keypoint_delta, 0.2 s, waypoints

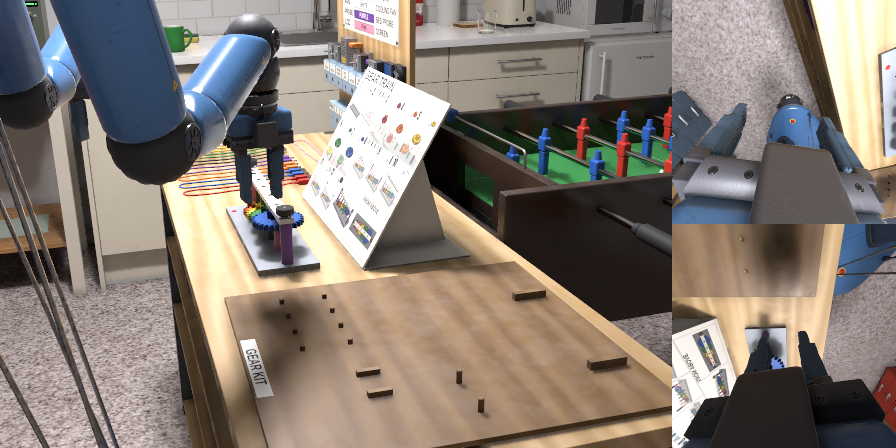R -122 363 1173, 0 100 1, -91 1 -42, 37. L -444 350 1511, 0 100 0, 95 0 -32, 94. Base. Camera 524, -1 34 94, 100 3 0

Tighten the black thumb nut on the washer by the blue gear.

R489494475500501498500500498 L500500500 B500500500
